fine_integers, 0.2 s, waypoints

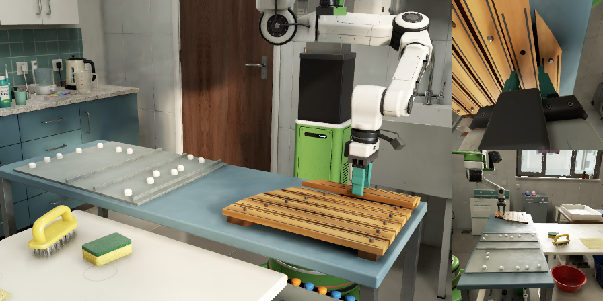R 517 340 54, 0 0 -100, -100 0 0, 41. Base. Camera 1677 675 470, -81 -52 -27, -54 84 0
51682,34003,5424,22166,-22254,33,4124,0,0,0

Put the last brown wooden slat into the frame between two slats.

51689,34020,4898,22183,-22246,49,3130,1,0,1
